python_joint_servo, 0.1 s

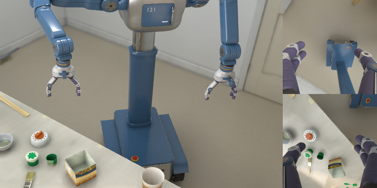R joints 165 81 111 89 73 108, 432 -477 226, 1 -7 -100, -8 99 -7, 110, tips 0 -64 146, 12 63 147, -12 63 147. L joints 132 0 100 0 -31 90, 545 225 215, 0 0 -100, 0 -100 0, 108, tips 0 63 146, 12 -62 147, -12 -62 147. Torso joints 816. Camera 1731 -430 1179, -78 19 -60, 20 98 4
right.servo_j([2.881, 1.410, 1.931, 1.547, 1.267, 1.892])
right.gripper.move(0.110)
right.move_thumb(0.000, -0.064, 0.146)
right.move_index(0.012, 0.063, 0.147)
right.move_middle(-0.012, 0.063, 0.147)
left.servo_j([2.309, 0.001, 1.750, 0.000, -0.542, 1.570])
left.gripper.move(0.108)
left.move_thumb(0.000, 0.063, 0.146)
left.move_index(0.012, -0.062, 0.147)
left.move_middle(-0.012, -0.062, 0.147)
torso.move(0.816)

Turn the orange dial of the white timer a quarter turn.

right.servo_j([2.653, 1.144, 1.890, 1.715, 1.052, 1.817])
right.gripper.move(0.107)
right.move_thumb(0.000, -0.064, 0.145)
right.move_index(0.012, 0.061, 0.147)
right.move_middle(-0.012, 0.061, 0.147)
left.servo_j([2.304, 0.002, 1.744, -0.001, -0.544, 1.570])
left.gripper.move(0.093)
left.move_thumb(0.000, 0.057, 0.146)
left.move_index(0.012, -0.051, 0.147)
left.move_middle(-0.012, -0.051, 0.147)
